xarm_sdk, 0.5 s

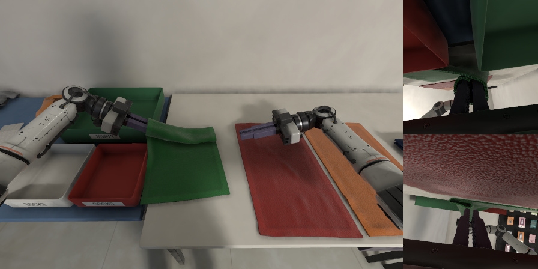R 561 -151 864, 0 95 -31, -100 0 0, 7. L 559 150 882, 0 -86 -52, 100 0 0, 7. Base. Head 0 46. Camera 151 0 1286, 70 0 -72, 0 -100 0
right.set_servo_cartesian([560.6, -151.0, 864.0, -179.1, 71.9, -88.9])
right.set_gripper_position(48)
left.set_servo_cartesian([559.3, 150.1, 882.2, 179.8, 59.0, 89.9])
left.set_gripper_position(49)
base.move(0.0, 0.0, 0.0)
head.move(0.1, 45.8)

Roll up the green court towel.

right.set_servo_cartesian([565.2, -128.4, 872.7, -179.2, 71.9, -88.9])
right.set_gripper_position(57)
left.set_servo_cartesian([559.3, 149.7, 882.1, 179.8, 58.9, 89.9])
left.set_gripper_position(58)
head.move(0.1, 45.7)
